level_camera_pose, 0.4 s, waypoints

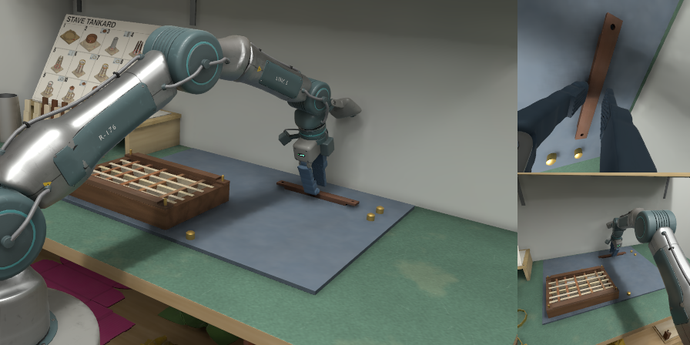R 177 463 1326, 21 93 32, 51 -38 77, 26. Base. Camera 506, 2 32 95, 100 -6 0
R544616582521593532551462577026 B500500500

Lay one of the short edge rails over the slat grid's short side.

R544619582
